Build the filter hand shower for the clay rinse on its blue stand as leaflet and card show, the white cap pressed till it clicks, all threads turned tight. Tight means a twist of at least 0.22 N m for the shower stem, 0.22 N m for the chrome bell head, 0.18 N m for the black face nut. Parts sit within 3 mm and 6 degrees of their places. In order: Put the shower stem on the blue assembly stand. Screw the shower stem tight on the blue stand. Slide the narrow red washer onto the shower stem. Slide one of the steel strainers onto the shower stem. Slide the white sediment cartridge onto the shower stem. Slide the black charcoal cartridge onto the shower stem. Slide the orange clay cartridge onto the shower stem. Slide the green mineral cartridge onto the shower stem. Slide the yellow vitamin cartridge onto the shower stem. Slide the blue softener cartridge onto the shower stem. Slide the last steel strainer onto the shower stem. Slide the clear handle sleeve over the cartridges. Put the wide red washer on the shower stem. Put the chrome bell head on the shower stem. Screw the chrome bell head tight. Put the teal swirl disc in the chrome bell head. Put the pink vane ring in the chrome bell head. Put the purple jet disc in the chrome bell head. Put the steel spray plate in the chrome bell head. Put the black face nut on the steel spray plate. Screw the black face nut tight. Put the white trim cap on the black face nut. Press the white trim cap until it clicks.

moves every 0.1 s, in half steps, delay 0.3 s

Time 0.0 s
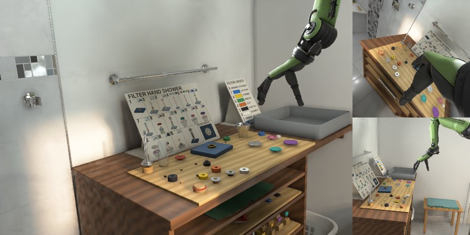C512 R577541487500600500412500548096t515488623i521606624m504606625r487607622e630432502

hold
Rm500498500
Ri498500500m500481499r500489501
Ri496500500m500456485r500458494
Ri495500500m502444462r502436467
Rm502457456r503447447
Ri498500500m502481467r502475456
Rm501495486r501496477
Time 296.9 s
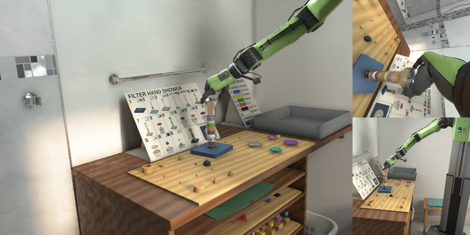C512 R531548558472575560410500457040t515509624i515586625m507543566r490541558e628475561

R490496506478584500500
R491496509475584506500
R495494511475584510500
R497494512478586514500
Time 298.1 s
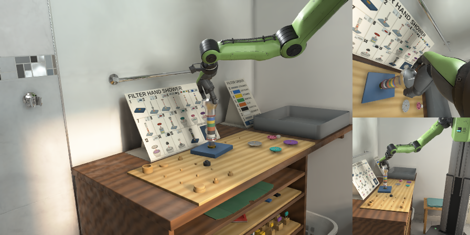C512 R530548559526596508472500596041t513509624i516586625m507545563r490543556e600496532

hold
R502498501499506502500
R502498501499514502500t507520498
R502498501499530506500
R504498502499544511500
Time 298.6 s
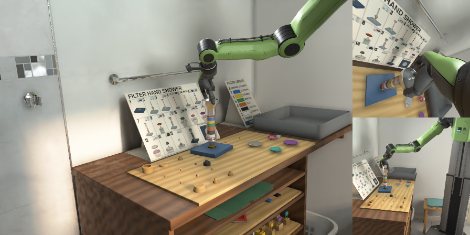C512 R530548559524597505481500598041t513509624i516586625m507545563r489543555e598496531

R504498502499546511500
R502498501499538506500
R502498501500522504500t509521498
hold
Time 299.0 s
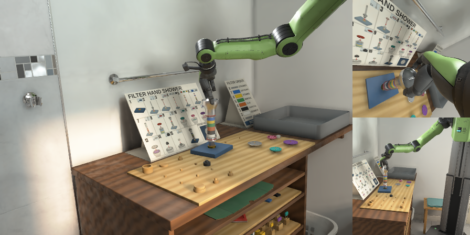C512 R530548559520598501498500600041t513509624i517586625m507545563r489543555e595495530

hold
Rt509516499i499485499
Rt503505500i499495500
Rt500499500i500501500
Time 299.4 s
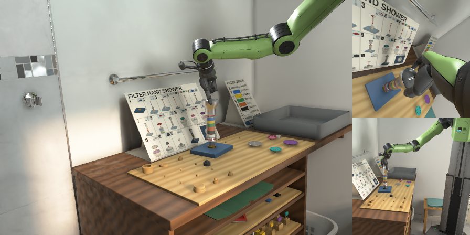C512 R530548559516599498514499599041t512509624i518586625m507545563r489543555e593494529

Rt500498500i500502500
Rt500497500i500503500
Rt500497500i500504500
Rt502494500i499505500m500499505r500498504
